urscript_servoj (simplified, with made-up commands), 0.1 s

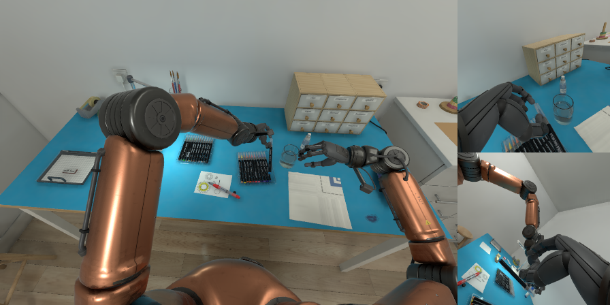R joints 76 94 103 98 146 -69 113, 444 -198 989, 10 75 -65, 10 64 76, 27, tips 12 19 104, 20 59 106, 6 60 105, -8 34 55. L joints -16 51 3 95 -40 -7 59, 577 -111 928, -3 -61 -79, -99 9 -4, 14, tips 14 -21 91, 14 -57 92, 5 -37 56, -9 -36 50. Torso joints 73. Camera 58 6 1458, 65 5 -76, 8 -100 0
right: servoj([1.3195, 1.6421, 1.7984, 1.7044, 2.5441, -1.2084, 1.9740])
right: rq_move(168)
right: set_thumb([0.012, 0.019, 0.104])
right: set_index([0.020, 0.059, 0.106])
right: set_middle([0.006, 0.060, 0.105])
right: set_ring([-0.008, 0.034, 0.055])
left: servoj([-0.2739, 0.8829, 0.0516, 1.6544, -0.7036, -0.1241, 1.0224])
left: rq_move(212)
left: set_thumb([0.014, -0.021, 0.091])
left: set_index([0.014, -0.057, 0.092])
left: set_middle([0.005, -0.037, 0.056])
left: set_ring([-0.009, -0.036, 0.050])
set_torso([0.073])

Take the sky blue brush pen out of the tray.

right: servoj([1.3018, 1.6461, 1.7779, 1.7405, 2.5285, -1.1542, 1.9874])
right: set_thumb([0.012, 0.020, 0.104])
right: set_index([0.020, 0.059, 0.105])
left: servoj([-0.2049, 0.8329, 0.1547, 1.7112, -0.7353, -0.1386, 1.0208])
left: rq_move(255)
left: set_thumb([0.014, -0.024, 0.090])
left: set_index([0.015, -0.054, 0.091])
